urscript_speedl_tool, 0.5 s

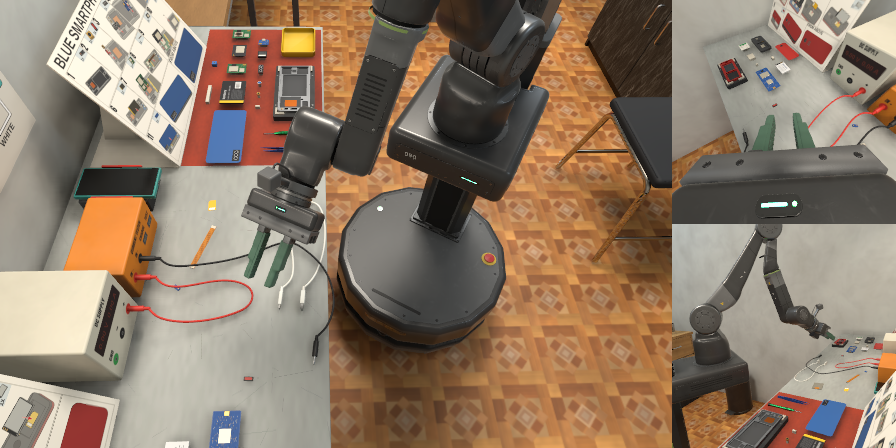R -101 615 312, -35 59 -73, -90 0 43, 25. Base. Camera 751, 2 83 55, 100 -2 0

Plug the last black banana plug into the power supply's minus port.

speedl(in_tool([-0.036, -0.142, 0.013, 0.46, -0.18, -0.36]), a=5)
rq_move(197)
set_base([0.000, 0.000, 0.000])
